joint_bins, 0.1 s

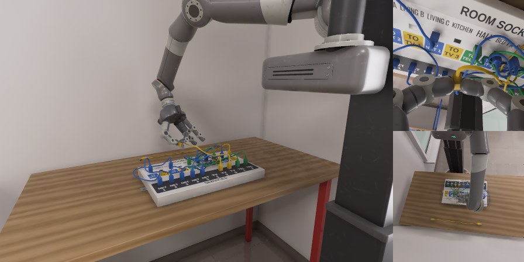R joints -44 75 -28 68 10 90 50, 516 285 134, -48 -10 -87, 34 -94 -8, 6, tips 0 -17 158, 30 108 170, 0 12 160, -30 108 170. Torso joints 973. Base. Camera -348 561 404, 90 -37 -23, -38 -92 -1

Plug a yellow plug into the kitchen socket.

131 119 134 140 133 111 109 0 128 128 128 128 128 128 128 128 128 128 128 128 128 128 128 128
